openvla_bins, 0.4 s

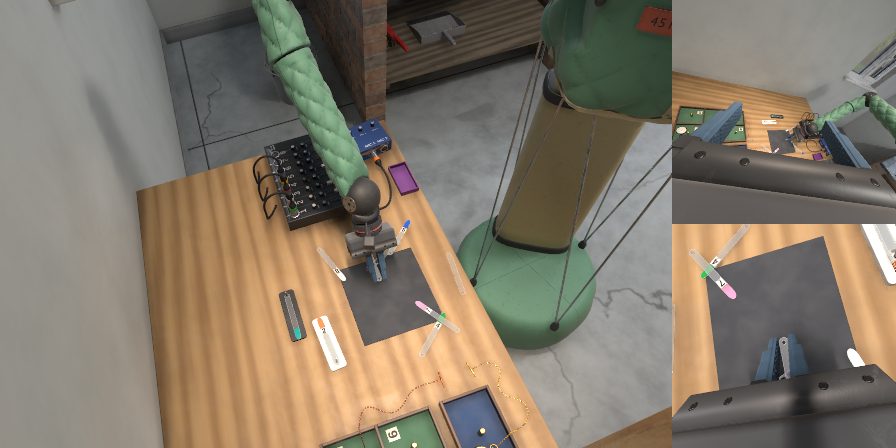R 103 123 1177, 22 89 40, -95 29 -10, 13. L 415 87 461, -90 6 43, 7 -96 28, 110. Camera 1896, -8 -55 -83

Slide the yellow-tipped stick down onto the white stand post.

125 124 116 128 128 128 20 128 128 128 128 128 128 255
